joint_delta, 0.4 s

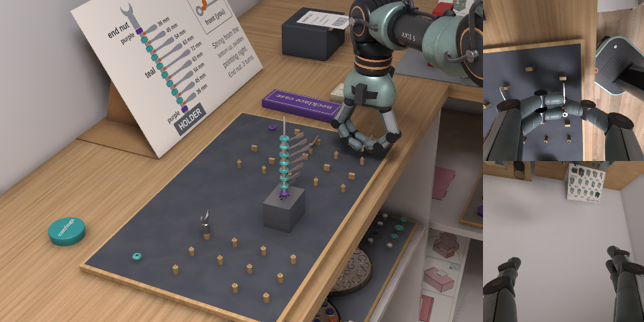R joints 102 139 133 -56 105 129, 103 -432 1647, 79 -46 -39, 52 85 5, 126, tips 0 -75 146, 12 74 147, -12 74 147. L joints -1 -8 82 -11 -81 34, 403 199 857, 0 6 -100, -85 -53 -3, 0, tips 0 9 129, 12 -7 130, -12 -7 131. Torso joints 937. Base. Camera -568 797 1537, 80 -30 -53, -38 -92 -5

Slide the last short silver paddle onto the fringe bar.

R499501500500499500500 L439570701568368472500t500498499i500501499m500502499
